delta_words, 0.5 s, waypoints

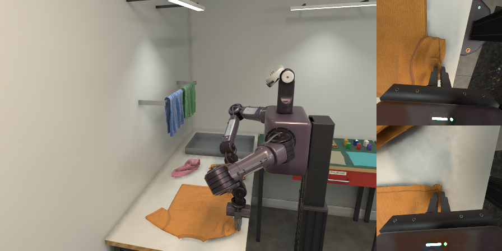R 227 897 1459, 0 100 0, 96 0 -26, 6. L 214 898 1130, 0 100 0, 97 0 -26, 6. Base. Camera 1713, -1 31 95, 100 4 0

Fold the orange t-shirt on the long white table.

R left 1 away 1 tipaway 0 open 1 L left 3 up 1 away 1 close 6 B500500500
